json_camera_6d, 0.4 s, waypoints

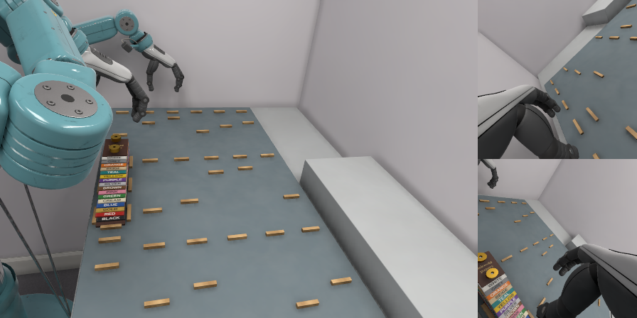R -244 -85 661, -10 84 53, 91 -14 40, 64, tips 15 7 124, 24 87 126, 6 87 126. L -246 -236 1112, -10 84 53, -96 5 -26, 66, tips 15 -7 124, 21 -87 126, 4 -87 125. Base. Camera 512, 10 -85 -52
{"right": {"position": [-0.244, -0.085, 0.661], "rotation": [-0.409, -0.521, 0.749, 0.907, -0.140, 0.397], "gripper": 0.064, "thumb": [0.015, 0.007, 0.124], "index": [0.024, 0.087, 0.126], "middle": [0.006, 0.087, 0.126]}, "left": {"position": [-0.246, -0.236, 1.112], "rotation": [0.243, 0.533, -0.811, -0.965, 0.047, -0.258], "gripper": 0.066, "thumb": [0.015, -0.007, 0.124], "index": [0.021, -0.087, 0.126], "middle": [0.004, -0.087, 0.125]}, "base": [0.000, 0.000, 0.000]}

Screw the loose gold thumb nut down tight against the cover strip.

{"done": true}
